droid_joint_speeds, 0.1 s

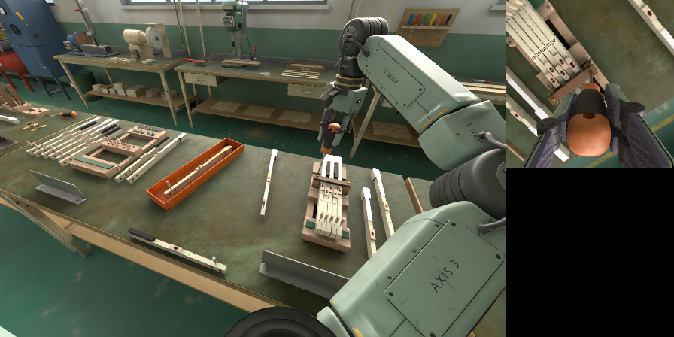R joints 44 111 -74 76 -72 110 -105, 774 -27 243, 0 0 -100, 60 80 0, 31. Torso joints 600. Base. Camera 235 29 538, 71 26 -66, 34 -94 0

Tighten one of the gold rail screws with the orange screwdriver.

[0.07, 0.15, -0.17, 0.04, 0.18, -0.16, 2.20, 0.82, 0.000, 0.000, 0.000, 0.00]
